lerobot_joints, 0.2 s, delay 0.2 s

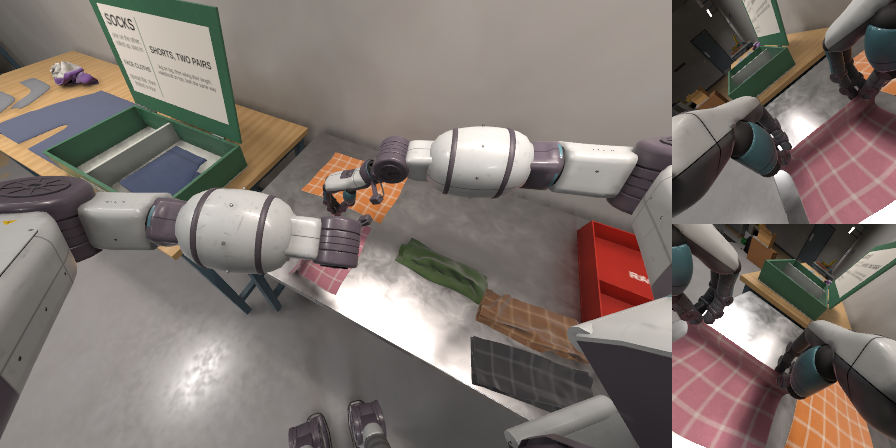R joints 84 59 -88 114 65 -39 9, 621 -143 92, 3 4 -100, 61 79 5, 0, tips 23 54 151, 33 69 154, 6 67 153. L joints 91 21 -105 126 40 -115 141, 491 -16 94, 5 3 -100, -81 -59 -6, 0, tips 22 -53 151, 30 -69 154, 6 -67 152. Torso joints 512. Base. Head -14 54. Camera 164 -18 673, 56 -14 -81, -25 -97 0
{"right_j1.pos": 84.1, "right_j2.pos": 58.7, "right_j3.pos": -87.9, "right_j4.pos": 114.5, "right_j5.pos": 65.1, "right_j6.pos": -38.6, "right_j7.pos": 8.7, "right_grip.pos": 0, "right_thumb_x.pos": 22.7, "right_thumb_y.pos": 53.6, "right_thumb_z.pos": 151.2, "right_index_x.pos": 33.0, "right_index_y.pos": 68.8, "right_index_z.pos": 154.0, "right_middle_x.pos": 6.0, "right_middle_y.pos": 67.5, "right_middle_z.pos": 153.2, "left_j1.pos": 91.4, "left_j2.pos": 20.9, "left_j3.pos": -104.9, "left_j4.pos": 125.7, "left_j5.pos": 40.1, "left_j6.pos": -115.3, "left_j7.pos": 140.6, "left_grip.pos": 0, "left_thumb_x.pos": 21.8, "left_thumb_y.pos": -52.8, "left_thumb_z.pos": 150.6, "left_index_x.pos": 29.8, "left_index_y.pos": -69.5, "left_index_z.pos": 154.1, "left_middle_x.pos": 5.5, "left_middle_y.pos": -67.0, "left_middle_z.pos": 152.5, "t1.pos": 511.9, "forward.pos": 0.0, "left.pos": 0.0, "turn_left.pos": 0.0, "pan.pos": -14.3, "tilt.pos": 54.5}

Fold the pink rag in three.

{"right_j1.pos": 82.0, "right_j2.pos": 63.4, "right_j3.pos": -87.9, "right_j4.pos": 117.3, "right_j5.pos": 64.4, "right_j6.pos": -33.3, "right_j7.pos": 7.2, "right_grip.pos": 0, "right_thumb_x.pos": 25.4, "right_thumb_y.pos": 78.6, "right_thumb_z.pos": 139.6, "right_index_x.pos": 28.9, "right_index_y.pos": 49.2, "right_index_z.pos": 145.1, "right_middle_x.pos": 6.3, "right_middle_y.pos": 60.4, "right_middle_z.pos": 149.9, "left_j1.pos": 97.1, "left_j2.pos": 13.7, "left_j3.pos": -112.5, "left_j4.pos": 125.3, "left_j5.pos": 45.8, "left_j6.pos": -115.2, "left_j7.pos": 150.5, "left_grip.pos": 0, "left_thumb_x.pos": 24.8, "left_thumb_y.pos": -77.8, "left_thumb_z.pos": 139.6, "left_index_x.pos": 28.8, "left_index_y.pos": -50.5, "left_index_z.pos": 145.7, "left_middle_x.pos": 6.1, "left_middle_y.pos": -60.7, "left_middle_z.pos": 149.5, "t1.pos": 511.6, "forward.pos": 0.0, "left.pos": 0.0, "turn_left.pos": 0.0, "pan.pos": -14.2, "tilt.pos": 54.5}
